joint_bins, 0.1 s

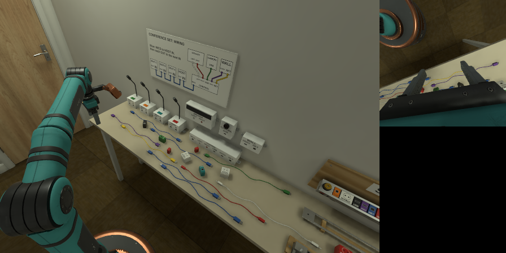R joints -61 -3 91 0 92 61, 334 493 276, 0 0 -100, 0 100 0, 85. Base. Camera 180 -367 880, 53 54 -65, 74 -67 5

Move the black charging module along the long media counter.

129 130 130 123 122 119 103 128 128 128
